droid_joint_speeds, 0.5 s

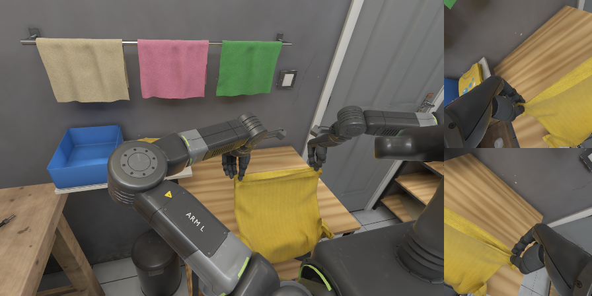R joints 128 42 -107 113 91 -77 70, 453 -140 218, -22 0 -98, 98 0 -22, 0, tips 16 31 124, 20 46 124, 7 46 125, -12 47 122, -28 49 110. L joints 129 42 -108 113 92 -77 69, 454 144 220, -22 0 -98, -98 0 22, 0, tips 14 -36 125, 23 -49 125, 4 -50 125, -12 -47 122, -27 -49 110. Torso joints 233. Base. Camera -74 375 731, 78 -24 -58, -25 -97 6

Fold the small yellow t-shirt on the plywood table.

[-0.18, -0.06, -0.10, -0.12, -0.27, 0.19, 0.01, 1.00, 0.000, 0.000, 0.000, 0.000, 0.000, 0.000, 0.000, 0.000, 0.000, 0.000, 0.000, 0.000, 0.000, 0.000, 0.000, -0.20, -0.06, -0.08, -0.12, -0.28, 0.18, 0.02, 1.00, 0.000, 0.000, 0.000, 0.000, 0.000, 0.000, 0.000, 0.000, 0.000, 0.000, 0.000, 0.000, 0.000, 0.000, 0.000, 0.001, 0.000, 0.000, 0.000]
